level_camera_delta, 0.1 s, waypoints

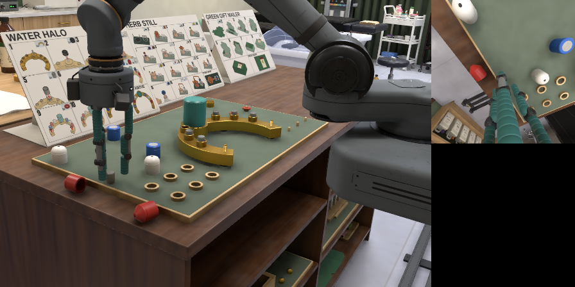R -196 378 847, 0 100 -1, 31 1 95, 41. Base. Camera 426, 1 35 94, 100 -4 0

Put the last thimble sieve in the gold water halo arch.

R501503499500500500471 B500500500
